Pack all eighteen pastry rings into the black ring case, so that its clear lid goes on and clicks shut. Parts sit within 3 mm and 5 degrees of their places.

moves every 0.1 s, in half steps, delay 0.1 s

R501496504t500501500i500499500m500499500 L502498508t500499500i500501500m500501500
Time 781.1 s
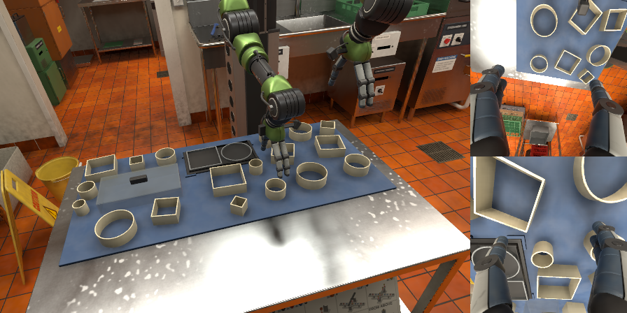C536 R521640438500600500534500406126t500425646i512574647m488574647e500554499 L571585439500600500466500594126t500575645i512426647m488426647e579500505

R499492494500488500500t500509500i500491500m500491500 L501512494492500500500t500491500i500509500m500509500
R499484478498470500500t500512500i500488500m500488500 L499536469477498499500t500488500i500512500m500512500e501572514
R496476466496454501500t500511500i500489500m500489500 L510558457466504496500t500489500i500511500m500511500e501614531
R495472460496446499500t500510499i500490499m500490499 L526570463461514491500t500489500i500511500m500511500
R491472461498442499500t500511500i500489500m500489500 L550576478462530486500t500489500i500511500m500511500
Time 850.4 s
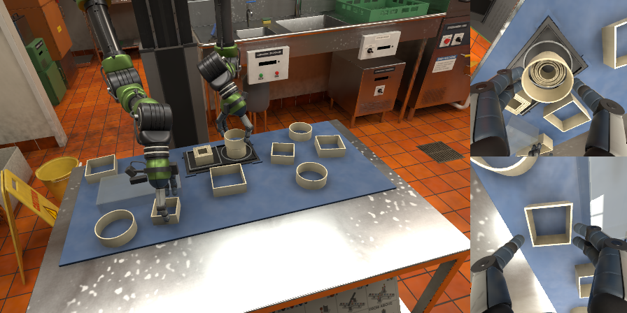C536 R446640393500600500494500600074t500454645i512545647m488545646e402590485 L492632463500600500581500442070t500543645i512456646m488456646e484604555

Rt500505500i500495500m500495500 L499536503
Rt500505500i500495500m500495500 L499540503
Rt500501500i500495500m500495500 L499538503
Rt500503500i500498500m500498500 L499530503
Rt500506500i500496500m500496500 L499520503
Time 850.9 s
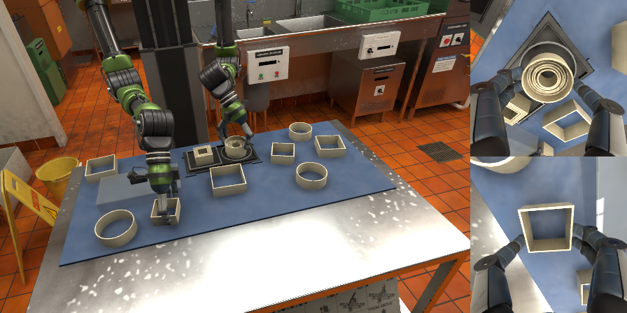C536 R446643393500600500494500600065t500458645i512541647m488540647e402591486 L492639463500600500581500441070t500543645i512456646m488456646e484604556

hold
Rt500507500
R499500503i500495500m500495500
Rt500506499
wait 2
R499484503 Lt500497500i500503500m500502500
R499468503 Lt500501500i500500501m500500501
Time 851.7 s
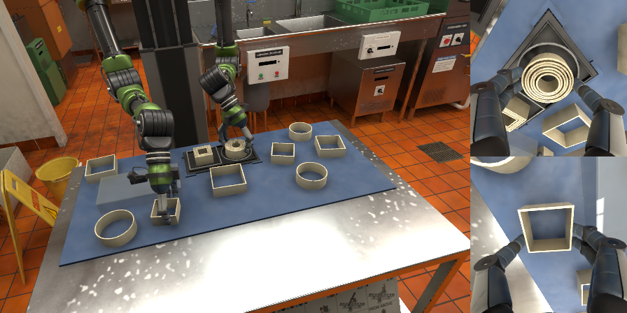C536 R446643393500600500494500600064t500459645i512540647m488540647e402591486 L492642463500600500581500441070t500543645i512456646m488456646e485604557

R500446500 Lt500502500i500498500m500498500
R501434504 L501496502t500503500i500497500m500497500
R504434518 L501478502t500504500i500496500m500496500
R511444538500498500500 L501458504t500508500i500493500m500493500
R522464575500494500500 L513450508t500512500i500489500m500489500
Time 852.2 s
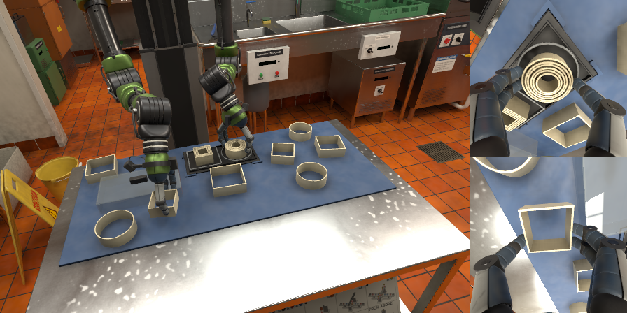C536 R446632394500600500494500600064t500459645i512541647m488540647e402591486 L492640463500600500581500441078t500547645i512452647m488452647e484604557

R534482611500490500500 L531456517500498500500t500510500i500492500m500492500
R545494649501486502500 L568472532500494500500
R553498672501484502500 L604486549500490500500
R556498688501482502500 L638494564500488500500
R557498690502482499500 L661498574500486500500i500499500
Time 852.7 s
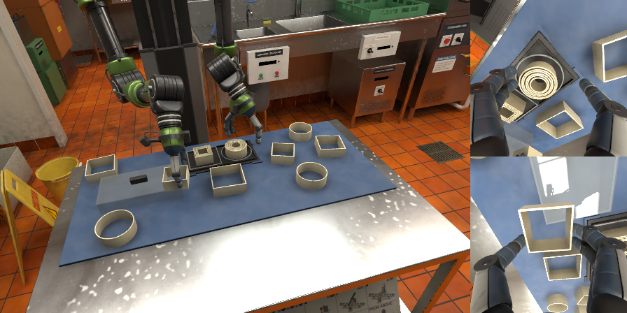C536 R454629416500600499487501599064t500459645i512541647m488540647e400597500 L501633467500600500583500444097t500558645i512444647m488443647e484604559

R552500677502484499500 L673500578499486498500
R545500656502486499500 L675500579501486497500
R534504617502490499500 L665504574501486497500
R524504581502492499500 L647508566501488497500
R513504544 L611512551499490498500
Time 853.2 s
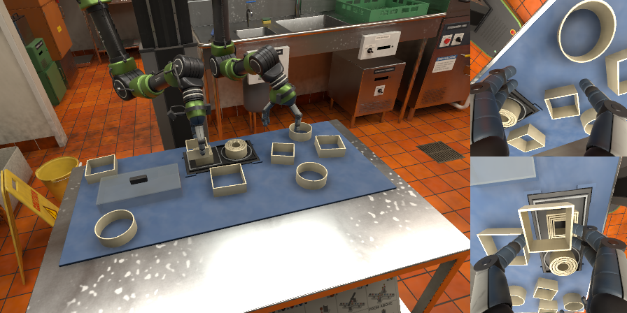C536 R464629451500600499476501597064t500459645i512541647m488540647e394602516 L536633482499600500588501452098t500558645i512443647m488443647e480604561

L576512535
L541508520
L516504509501498497500
hold
hold
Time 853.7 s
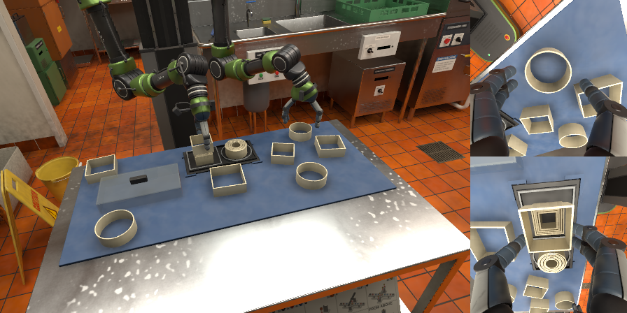C536 R466629457500600500474500597064t500459645i512541647m488540647e393602518 L552636489499600500590501456098t500558645i512443647m488443647e481604558

hold
hold
R499506503501500502500 L498516501t500496500i500503500m500503500
R499514503503500503500 L496532501t500495500i500504500m500504500
R499520503 L497542503t500495500i500504500
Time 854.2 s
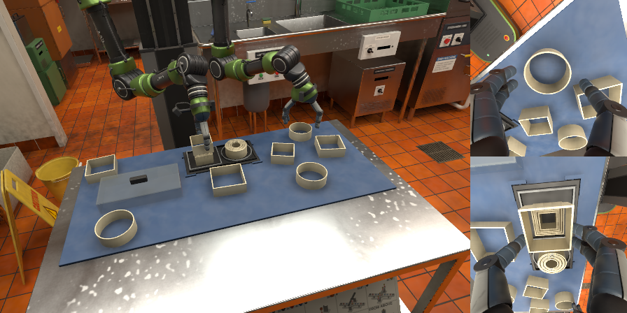C536 R466630457500600500474500597064t500459645i512541647m488540647e393602518 L553637489500600500590500456095t500556645i512444647m488444647e481604558

R499522503 L497538503t500495500i500504500m500504500
R498530501 L499526503t500495500i500504500m500504500
R498536501 Lt500495500i500504500m500504500
R496540501 L498504501t500495500i500504500m500504500
R496538501 Lt500495500i500504500m500504500
